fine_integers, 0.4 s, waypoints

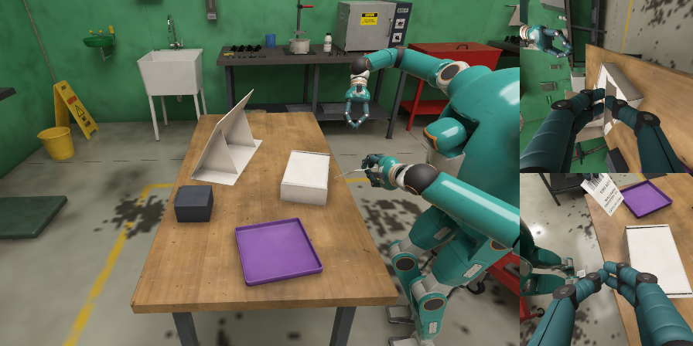R 372 -191 1031, 11 64 -76, 98 -18 0, 0, tips 0 -5 145, 12 4 147, -12 4 146. L 391 91 1010, 19 -88 -44, -9 43 -90, 0, tips 0 5 145, 12 -8 146, -12 -7 146. Base. Camera 680 872 1495, 4 -84 -54, -100 -4 -2
37166,-19130,103075,-19898,-16578,-7334,0,0,-454,14495,1152,395,14650,-1152,445,14612,39089,9137,101024,-2724,25541,-16015,0,0,525,14544,1152,-792,14640,-1151,-722,14591,0,0,0

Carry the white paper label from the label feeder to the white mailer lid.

37158,-19047,103100,-19903,-16583,-7338,19,0,-176,14393,1152,175,14595,-1151,320,14552,39063,9196,101035,-2724,25537,-16025,0,0,-453,14054,1151,-28,14294,-1152,56,14225,1210,-3174,425
